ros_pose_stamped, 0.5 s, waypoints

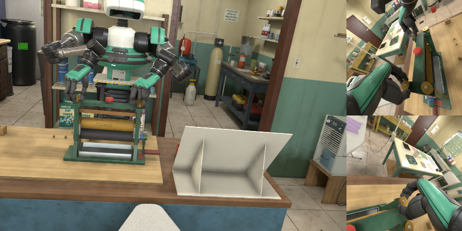R 608 -126 279, 1 -1 -100, 79 -61 1, 19, tips 17 30 124, 23 64 124, 6 65 125, -10 40 64, -21 39 57. L 606 123 278, 0 0 -100, -55 83 0, 20, tips 15 -30 124, 24 -65 125, 6 -64 124, -10 -40 63, -21 -39 57. Base. Camera 1789 88 630, -94 14 -31, 11 99 12
right_pose: {position: {x: 0.6079, y: -0.1264, z: 0.2786}, orientation: {x: 0.899, y: 0.439, z: 0.002, w: 0.005}}
right_gripper: {position: 0.0193}
right_thumb: {thumb_x: 0.0165, thumb_y: 0.0301, thumb_z: 0.1237}
right_index: {index_x: 0.0228, index_y: 0.0640, index_z: 0.1240}
right_middle: {middle_x: 0.0059, middle_y: 0.0649, middle_z: 0.1249}
right_ring: {ring_x: -0.0098, ring_y: 0.0401, ring_z: 0.0635}
right_little: {little_x: -0.0211, little_y: 0.0392, little_z: 0.0574}
left_pose: {position: {x: 0.6058, y: 0.1233, z: 0.2777}, orientation: {x: -0.290, y: 0.957, z: -0.001, w: 0.002}}
left_gripper: {position: 0.0197}
left_thumb: {thumb_x: 0.0148, thumb_y: -0.0299, thumb_z: 0.1236}
left_index: {index_x: 0.0236, index_y: -0.0650, index_z: 0.1249}
left_middle: {middle_x: 0.0058, middle_y: -0.0643, middle_z: 0.1240}
left_ring: {ring_x: -0.0100, ring_y: -0.0401, ring_z: 0.0633}
left_little: {little_x: -0.0210, little_y: -0.0394, little_z: 0.0568}
base: {forward: 0.0000, left: 0.0000, turn_left: 0.000}

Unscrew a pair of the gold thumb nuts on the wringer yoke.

right_pose: {position: {x: 0.6079, y: -0.1286, z: 0.2772}, orientation: {x: 0.525, y: 0.851, z: -0.003, w: 0.004}}
right_gripper: {position: 0.0037}
right_thumb: {thumb_x: 0.0148, thumb_y: 0.0450, thumb_z: 0.1194}
right_index: {index_x: 0.0228, index_y: 0.0591, index_z: 0.1231}
right_middle: {middle_x: 0.0059, middle_y: 0.0558, middle_z: 0.1209}
right_ring: {ring_x: -0.0098, ring_y: 0.0401, ring_z: 0.0588}
right_little: {little_x: -0.0209, little_y: 0.0399, little_z: 0.0531}
left_pose: {position: {x: 0.6059, y: 0.1204, z: 0.2786}, orientation: {x: -0.754, y: 0.657, z: 0.000, w: -0.001}}
left_gripper: {position: 0.0047}
left_thumb: {thumb_x: 0.0176, thumb_y: -0.0453, thumb_z: 0.1192}
left_index: {index_x: 0.0220, index_y: -0.0566, index_z: 0.1225}
left_middle: {middle_x: 0.0059, middle_y: -0.0574, middle_z: 0.1221}
left_ring: {ring_x: -0.0099, ring_y: -0.0406, ring_z: 0.0583}
left_little: {little_x: -0.0209, little_y: -0.0398, little_z: 0.0536}
